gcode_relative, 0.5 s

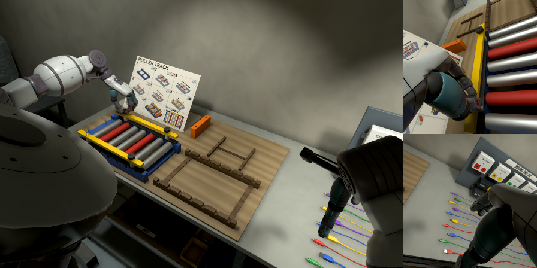R 634 -257 321, 0 0 -100, 100 0 0, 119, tips 21 -14 152, 30 130 154, 6 130 155. L 646 724 128, 0 0 -100, -65 76 0, 9, tips 33 -46 151, 30 -73 154, 5 -76 153. Base. Camera 128 -288 795, 59 55 -59, 72 -70 6

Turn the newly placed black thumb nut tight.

T2 G91 G1 X-0.2 Y0.3 Z-0.3 A-0.3 B-0.3 C-16.7 S0.0
T2 M100 (thumb) 3.1 3.0 1.8
T2 M100 (index) 0.3 -2.2 1.5
T2 M100 (middle) -0.3 1.5 0.3
